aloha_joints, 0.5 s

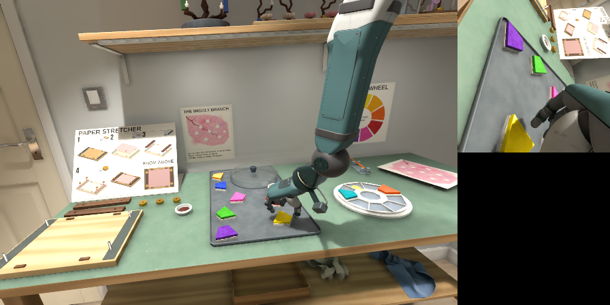R joints -1 56 118 -35 -32, 568 7 38, 16 -32 -94, 89 45 0, 34, tips 14 13 124, 15 81 126, 6 43 74. Torso joints 744. Base. Camera 212 423 406, 79 -53 -31, -57 -82 -6
[-0.023, 0.975, 2.053, -0.615, -0.562, 0.36, 0.014, 0.013, 0.124, 0.015, 0.081, 0.126, 0.006, 0.043, 0.074, 0.744, 0.000, 0.000, 0.000]

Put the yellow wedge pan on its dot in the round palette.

[-0.024, 1.022, 2.029, -0.640, -0.562, 0.30, 0.014, 0.018, 0.124, 0.015, 0.076, 0.126, 0.006, 0.044, 0.074, 0.744, 0.000, 0.000, 0.000]
